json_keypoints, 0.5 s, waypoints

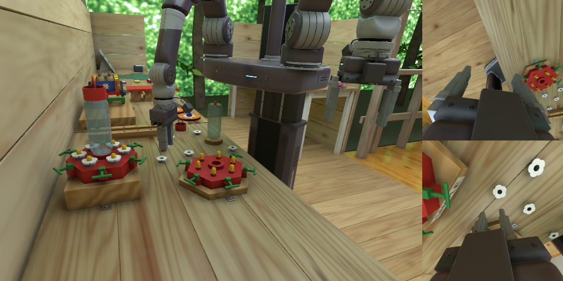R 392 -69 86, -1 2 -100, -86 -50 0, 30. L 236 424 266, 1 0 -100, 57 -82 0, 94. Base. Camera 819 589 405, -64 -67 -37, -73 68 4
{"right": {"points": [393.5, -71.4, 206.5, 413.9, -57.0, 86.5, 371.0, -82.0, 86.5]}, "left": {"points": [235.2, 423.2, 386.3, 268.8, 376.8, 266.5, 203.6, 470.4, 266.2]}, "base": [0.0, 0.0, 0.000]}

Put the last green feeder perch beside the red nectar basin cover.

{"right": {"points": [416.3, -272.5, 205.7, 439.9, -265.0, 85.7, 390.5, -270.3, 85.9]}, "left": {"points": [235.4, 422.9, 386.4, 269.0, 376.7, 266.4, 203.8, 470.2, 266.3]}, "base": [-0.2, 0.1, 0.000]}
